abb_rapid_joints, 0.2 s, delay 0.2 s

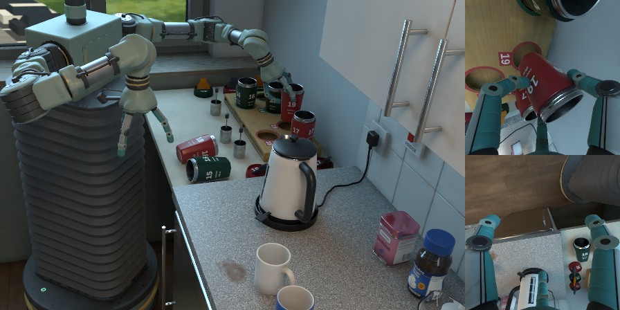R joints 106 55 -82 108 -125 136 95, 440 -299 1123, 0 0 -100, 0 100 0, 142, tips 0 -82 147, 71 41 147, -71 41 147. L joints 78 57 -71 96 -153 97 88, 623 414 1008, 52 19 -83, 9 96 28, 74, tips 0 53 146, 25 -17 145, -44 -27 147. Torso joints 380. Base. Camera 1125 -1365 1827, -31 80 -51, 91 40 6
T_ROB_R: MoveAbsJ [106.5,55.5,-82.4,108.1,-125.1,136.0,94.6], vmax, fine, tool0;
T_ROB_R: g_MoveTo 142.1;
T_ROB_R: Set_thumb [0.0,-81.8,146.7];
T_ROB_R: Set_index [70.7,40.8,146.7];
T_ROB_R: Set_middle [-70.7,40.8,146.7];
T_ROB_L: MoveAbsJ [77.8,57.4,-71.1,96.0,-153.3,96.7,88.3], vmax, fine, tool0;
T_ROB_L: g_MoveTo 73.8;
T_ROB_L: Set_thumb [0.0,52.7,146.1];
T_ROB_L: Set_index [25.2,-17.1,144.8];
T_ROB_L: Set_middle [-44.0,-26.8,146.7];
Set_torso [379.5];
Set_base [0.0,0.0,0.0];

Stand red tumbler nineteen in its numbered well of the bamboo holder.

T_ROB_L: MoveAbsJ [77.2,57.3,-71.1,96.0,-154.2,95.7,89.0], vmax, fine, tool0;
T_ROB_L: g_MoveTo 58.8;
T_ROB_L: Set_thumb [-1.0,23.4,140.2];
T_ROB_L: Set_index [27.4,-16.0,144.8];
T_ROB_L: Set_middle [-15.0,9.2,131.7];
Set_base [0.0,-0.1,0.0];
